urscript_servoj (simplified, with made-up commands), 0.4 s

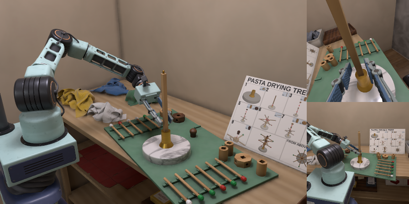R joints -63 73 -59 95 0 62 113, 484 -43 159, -9 -89 -45, -99 10 0, 38. Torso joints 397. Base. Camera -174 -966 700, 51 77 -38, 82 -57 -5
servoj([-1.0913, 1.2790, -1.0292, 1.6630, -0.0062, 1.0883, 1.9716])
rq_move(184)
set_torso([0.397])
set_base([0.000, 0.000, 0.0000])

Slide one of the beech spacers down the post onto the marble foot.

servoj([-1.0967, 1.2736, -1.0307, 1.6542, -0.0066, 1.1046, 1.9715])
rq_move(185)
set_base([0.000, 0.000, -0.0002])
